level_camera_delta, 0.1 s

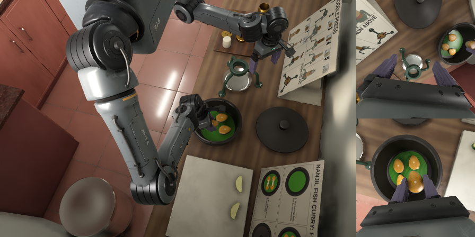R 29 1006 454, 35 94 4, 12 0 -99, 40. L 244 878 643, -3 99 -11, -89 -8 -46, 94. Base. Camera 1120, -10 90 43, 99 11 0

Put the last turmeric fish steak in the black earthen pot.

R500509500500500500495 L500500500 B500500500
